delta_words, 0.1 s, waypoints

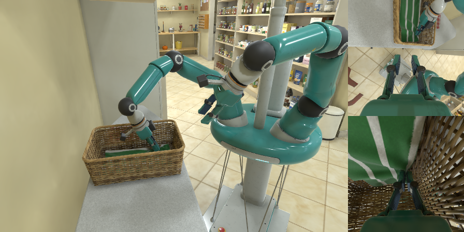R -94 518 764, 39 91 15, -19 -9 98, 4. L 91 283 588, -48 82 32, -13 -43 89, 28. Camera 1426, -1 43 90, 100 3 0

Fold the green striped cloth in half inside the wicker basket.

R down 1 near 2 tipaway 0 open 1 L down 1 tipaway 0
